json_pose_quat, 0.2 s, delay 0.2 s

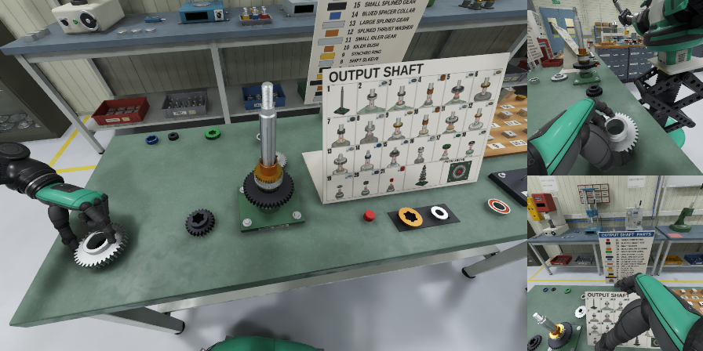R 502 -258 461, 0 61 -79, 100 0 0, 96, tips 15 -12 123, 21 106 124, 4 106 125, -13 107 122, -28 104 102. L 326 395 33, -56 -27 -78, -25 96 -14, 43, tips 14 -8 124, 16 -88 126, 6 -44 63, -10 -42 56, -22 -41 51. Base. Camera 193 11 430, 65 9 -75, 11 -99 -3
{"right": {"position": [0.502, -0.258, 0.461], "rotation": [0.229, -0.668, -0.670, -0.230], "gripper": 0.096, "thumb": [0.015, -0.012, 0.123], "index": [0.021, 0.106, 0.124], "middle": [0.004, 0.106, 0.125], "ring": [-0.013, 0.107, 0.122], "little": [-0.028, 0.104, 0.102]}, "left": {"position": [0.326, 0.395, 0.033], "rotation": [0.311, 0.099, -0.939, 0.109], "gripper": 0.043, "thumb": [0.014, -0.008, 0.124], "index": [0.016, -0.088, 0.126], "middle": [0.006, -0.044, 0.063], "ring": [-0.010, -0.042, 0.056], "little": [-0.022, -0.041, 0.051]}, "base": [0.000, 0.000, 0.000]}

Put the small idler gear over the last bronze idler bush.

{"left": {"position": [0.346, 0.360, 0.089], "rotation": [0.309, 0.109, -0.938, 0.116], "gripper": 0.028, "thumb": [0.019, -0.051, 0.113], "index": [0.019, -0.045, 0.116], "middle": [0.006, -0.045, 0.063], "ring": [-0.010, -0.044, 0.055], "little": [-0.022, -0.042, 0.051]}}
